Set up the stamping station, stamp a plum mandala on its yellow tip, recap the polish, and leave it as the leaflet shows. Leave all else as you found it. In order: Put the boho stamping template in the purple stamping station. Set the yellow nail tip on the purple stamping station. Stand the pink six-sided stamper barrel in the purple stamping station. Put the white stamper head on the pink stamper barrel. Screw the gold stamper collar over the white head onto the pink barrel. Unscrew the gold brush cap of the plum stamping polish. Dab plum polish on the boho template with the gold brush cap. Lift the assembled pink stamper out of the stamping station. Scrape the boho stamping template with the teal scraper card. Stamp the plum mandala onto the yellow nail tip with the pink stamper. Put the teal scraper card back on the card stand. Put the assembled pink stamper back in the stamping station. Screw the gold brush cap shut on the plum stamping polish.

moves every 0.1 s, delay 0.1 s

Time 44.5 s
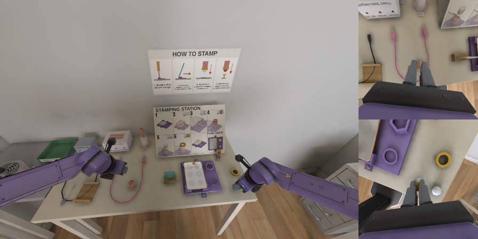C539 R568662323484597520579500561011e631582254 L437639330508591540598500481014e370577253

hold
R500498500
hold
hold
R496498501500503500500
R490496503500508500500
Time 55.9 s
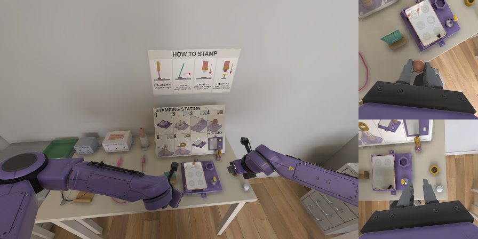C539 R561639331491591540597500522027e630578256 L496647308523591535583500444031e402581291

B530499449
R502502503 L502501504 B537498437
L502501502 B542497431
R502500500 B542497429
B539498436
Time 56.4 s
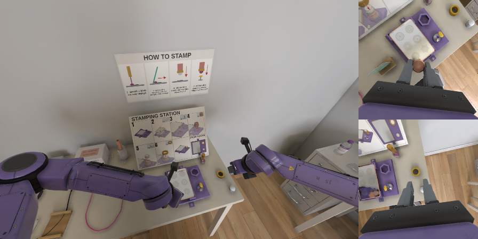C539 R561639331491591540597500522027e630578255 L497647308523591535583500444031e402581291

B533498446
B524499459
B513499476
R498499498
L498498497
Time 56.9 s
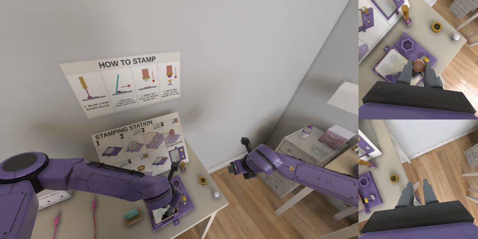C539 R561639330490591539597501522027e630578254 L496648308523591535583500444031e401581290

hold
hold
hold
hold
hold
